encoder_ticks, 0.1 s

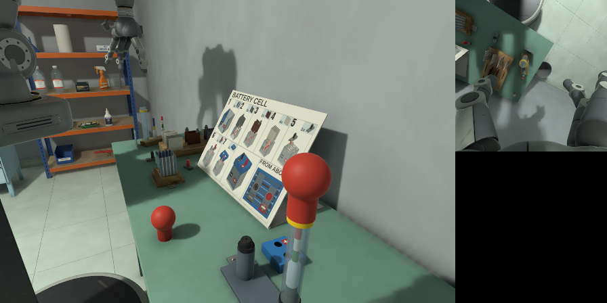R joints -14 13 3 104 -21 75 -90, 526 144 337, -1 0 -100, 7 100 0, 135, tips 0 -81 176, 30 125 157, 0 78 179, -30 125 157. Torso joints 781. Base. Camera -170 -787 400, 77 52 -37, 56 -83 1
1886,2191,2083,3234,1805,2905,1027,135,0,-81,176,30,125,157,0,78,179,-30,125,157,781,0,0,2048

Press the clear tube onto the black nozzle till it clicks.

1893,2211,2071,3243,1832,2884,1088,119,0,-74,176,30,124,157,0,67,178,-30,124,156,781,0,0,2048
